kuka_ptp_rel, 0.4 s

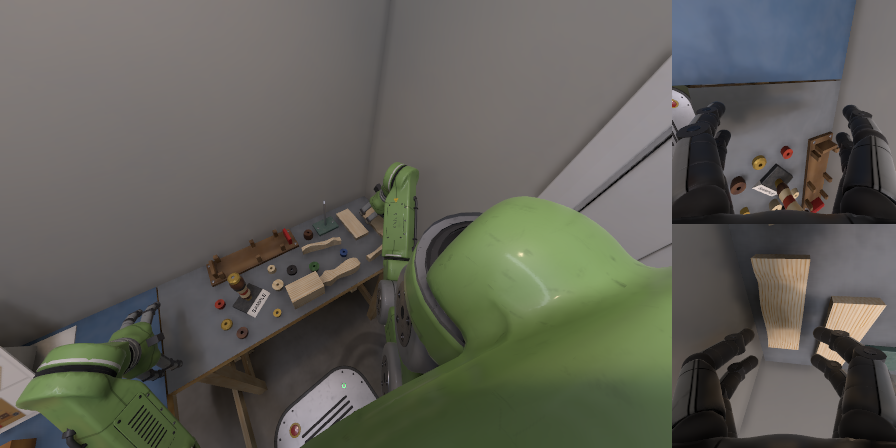R joints 42 -16 66 70 147 120 13, 466 -498 65, 38 -16 -91, 8 99 -14, 65, tips 18 -41 147, 18 41 146, -18 41 146, -18 -41 146. L joints 3 -22 37 124 124 142 -63, 445 217 95, 49 3 -87, 87 -9 48, 126, tips 18 74 147, 18 -74 147, -18 -74 147, -18 74 147. Torso joints 670. Base. Camera 94 -46 672, 52 -38 -77, -59 -81 0

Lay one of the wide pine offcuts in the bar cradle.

R: PTP_REL {A1 0.71, A2 0.63, A3 -3.22, A4 -0.19, A5 2.45, A6 -3.99, A7 1.20}
R: GRIP(65.9)
